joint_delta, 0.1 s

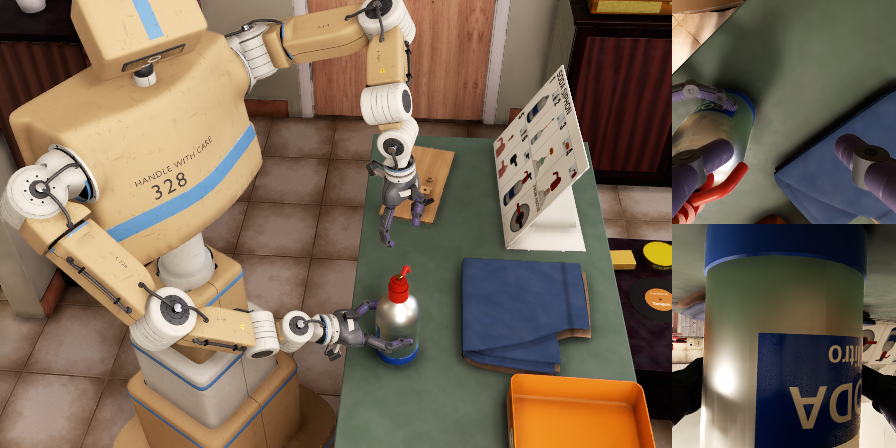R joints 50 -2 -105 51 16 -2 -24, 483 134 81, 51 79 -34, -84 54 0, 79, tips 0 -49 145, 0 46 146. L joints 114 25 -117 98 -71 14 63, 428 235 240, 7 2 -100, 13 99 3, 63, tips 0 40 146, 0 -39 147. Torso joints 587. Base. Camera 1022 -727 1326, -45 57 -69, 80 60 -4

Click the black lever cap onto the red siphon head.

R501501500503500498500485t500542490i500443479 L496598491614490425618501t500500500i500499500 B500500500
